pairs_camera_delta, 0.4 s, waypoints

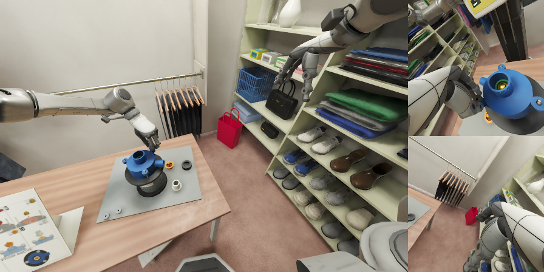R 261 -144 410, 0 73 68, -13 -67 73, 104, tips 9 -10 133, 25 112 135, 7 113 135, -11 113 131. L -248 47 632, 0 73 68, -88 -32 34, 16, tips 16 -34 134, 25 -65 136, 7 -68 135, -12 -47 60. Base. Camera 700, 0 -73 -68

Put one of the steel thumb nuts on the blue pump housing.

R: position x=+0 y=+0 z=+0 | L: position x=+0 y=+5 z=+3 grip=-15 thumb thumb_x=-1 thumb_y=-17 thumb_z=-5 index index_x=-1 index_y=+6 index_z=-2 middle middle_x=+0 middle_y=+8 middle_z=-3 ring ring_x=+0 ring_y=+1 ring_z=+0 | base forward=+0 left=+0 turn_left=+0.0
